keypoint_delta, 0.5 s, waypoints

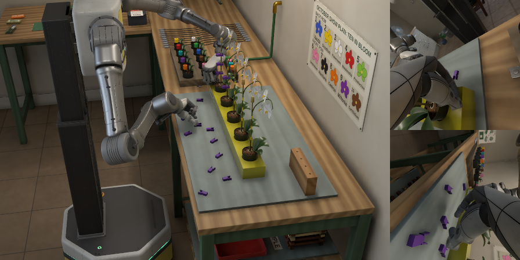R -12 1121 1805, 70 71 7, -10 1 99, 13, tips 16 30 122, 18 72 123, 7 47 80, -11 43 71. L 67 1099 2086, 14 98 -15, 78 -1 63, 0, tips 19 -46 120, 20 -55 121, 7 -49 68, -11 -47 60. Base. Camera 1163, -1 54 84, 100 2 0

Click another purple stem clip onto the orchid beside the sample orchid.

R501516500500500508500499499t500499500i500500500m500500500r500500499 L500509501500501500500501500t503473486i505523485m500501501r500500500 B500500500
